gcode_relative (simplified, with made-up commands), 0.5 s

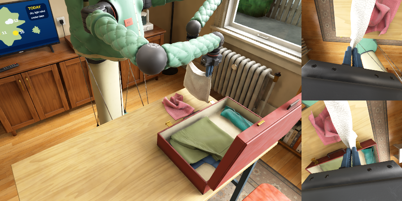R 661 -10 252, 0 0 -100, 58 82 0, 5. L 499 98 252, 0 0 -100, -58 -82 0, 5. Base. Camera 896 -1135 939, -37 68 -63, 87 49 1

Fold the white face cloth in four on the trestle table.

T1 G91 G1 X-9.5 Y-34.9 Z58.1 A-0.1 B0.0 C-5.3 S7.3
T2 G91 G1 X4.0 Y-15.4 Z58.5 A0.2 B-0.1 C-5.6 S7.5
